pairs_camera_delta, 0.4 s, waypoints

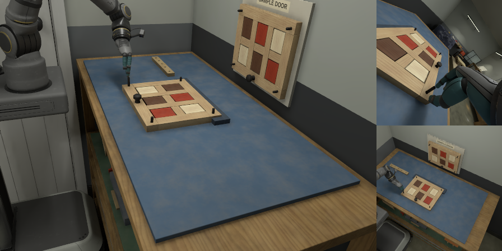R -213 -186 1116, -3 93 37, 23 37 -90, 12, tips 13 22 104, 13 57 105, 5 37 62. Base. Camera 482, 6 -87 -49

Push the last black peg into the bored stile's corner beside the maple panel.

position x=-1 y=+11 z=+8 thumb thumb_x=+0 thumb_y=+0 thumb_z=+0 index index_x=+0 index_y=+0 index_z=+0 middle middle_x=+1 middle_y=+0 middle_z=-1 | base forward=+0 left=+0 turn_left=+0.0
